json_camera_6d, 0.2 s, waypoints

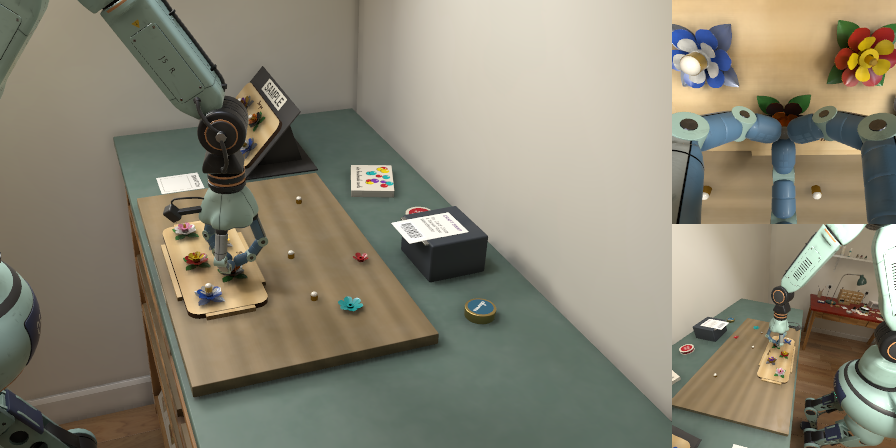R -173 69 1322, -1 87 49, 19 -48 85, 6, tips 0 -11 132, 10 6 132, -9 5 132. Base. Camera 761, 1 -87 -49
{"arm": {"position": [-0.173, 0.069, 1.322], "rotation": [-0.982, -0.105, 0.159, 0.190, -0.483, 0.855], "gripper": 0.006, "thumb": [0.000, -0.011, 0.132], "index": [0.010, 0.006, 0.132], "middle": [-0.009, 0.005, 0.132]}, "base": [0.000, 0.000, 0.000]}

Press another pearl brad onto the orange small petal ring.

{"arm": {"position": [-0.172, 0.066, 1.321], "rotation": [-0.982, -0.107, 0.159, 0.191, -0.486, 0.853], "gripper": 0.000, "thumb": [0.000, 0.000, 0.124], "index": [-0.005, -0.003, 0.120], "middle": [0.006, -0.003, 0.119]}, "base": [-0.001, 0.000, 0.000]}
